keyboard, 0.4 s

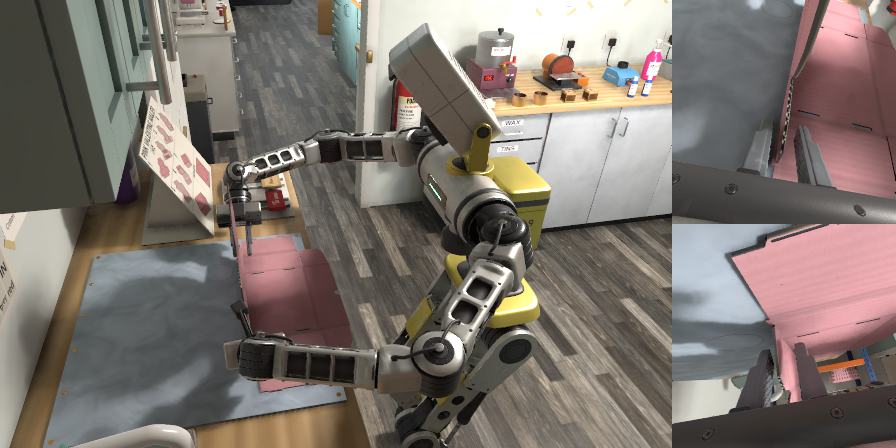R -229 804 1106, 14 62 -77, 98 0 18, 24. L -161 805 788, -19 62 76, 97 -1 24, 24. Base. Camera 842, 0 55 84, 100 -1 0

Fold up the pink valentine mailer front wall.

R> d6 r38 w50 q2 j1 z8 L> d26 r38 s43 k1 e2 j1 z8
